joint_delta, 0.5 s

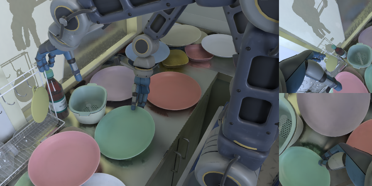R joints 35 33 44 129 -3 29 82, 543 -20 45, -22 82 -52, 13 -51 -85, 0, tips 13 32 104, 16 43 106, 3 43 104, -10 39 102. L joints 3 -4 -3 116 7 31 -11, 628 159 285, 0 0 -100, -100 0 0, 81, tips 13 10 103, 18 -89 104, 3 -89 105, -11 -90 102. Torso joints 481. Camera 204 473 654, 40 -62 -67, -85 -53 -1

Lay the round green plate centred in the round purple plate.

R618488586535547531437500t502515494i500490496m500497499r500499499 L500500500501499499501500
